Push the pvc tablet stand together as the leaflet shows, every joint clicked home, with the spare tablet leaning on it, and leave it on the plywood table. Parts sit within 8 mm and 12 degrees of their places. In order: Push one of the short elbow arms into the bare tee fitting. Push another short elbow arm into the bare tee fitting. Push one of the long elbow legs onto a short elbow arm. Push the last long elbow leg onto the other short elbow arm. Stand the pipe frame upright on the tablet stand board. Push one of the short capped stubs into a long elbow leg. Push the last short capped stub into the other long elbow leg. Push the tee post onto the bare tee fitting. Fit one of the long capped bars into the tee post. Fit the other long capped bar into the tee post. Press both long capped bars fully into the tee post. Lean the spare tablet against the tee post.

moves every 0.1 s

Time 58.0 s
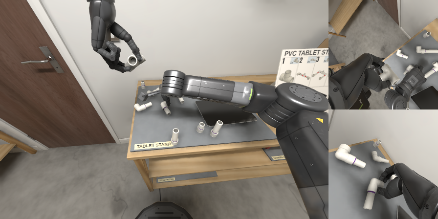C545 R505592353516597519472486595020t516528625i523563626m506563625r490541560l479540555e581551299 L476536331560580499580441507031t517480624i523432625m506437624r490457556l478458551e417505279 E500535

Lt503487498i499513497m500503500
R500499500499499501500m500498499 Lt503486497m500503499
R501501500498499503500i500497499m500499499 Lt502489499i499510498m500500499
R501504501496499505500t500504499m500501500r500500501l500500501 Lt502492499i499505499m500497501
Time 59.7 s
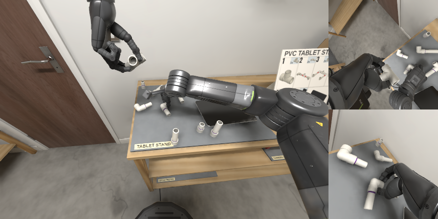C545 R505595354508599513471490595024t515526625i524565626m506565625r490541561l478540556e583554298 L476536331560580499580441507032t516481625i524433625m506437624r490458557l478459552e417505279 E500535

Rt500497500i500503500m500504500
Rt500493500i500509500m500508500r500500502l500500501
Rt500491500i500512500m500511500l500500502
Rm500508500r500500502
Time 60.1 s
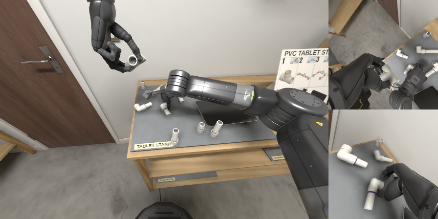C545 R504595354508599513471490595042t515518625i524575626m506575625r490541563l478540557e583554298 L476536331560580499580441507032t516481625i524433625m506437624r490458557l478459552e417505279 E500535

Rr500500502l500500502
Rr500500502
hold
Rr500499501l501500501
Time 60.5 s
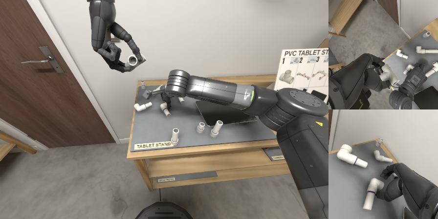C545 R504595354508599513471490595046t515516625i524578626m506577625r490541565l478540559e583554298 L476536331560580499580441507032t516481625i524433625m506437624r490458557l478459552e417505279 E500535

Rr500499501
R501498499l501499501 L499498499500501500500
R500495499 L495498499501503501500
R500489498 L490496498502507502500e496497495
R498482497500499500500 L483494498504511503500e493493490
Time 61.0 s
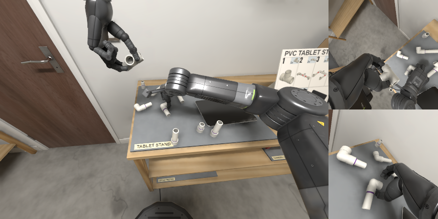C545 R504594353508599513471490595046t515516625i524578626m506577625r490540566l479539560e583554298 L474536331559581497581441503032t516481625i524433625m506437624r490458557l478459552e416505278 E500535

R496477495500500500500 L477492497505515504500e489492487
R490477494499503501500 L473492497506517505500e486496488
R481482495498507502500 L472492498507518506500t503492499
R469490495497512503500 L472493498506518506500t503490498i499508498
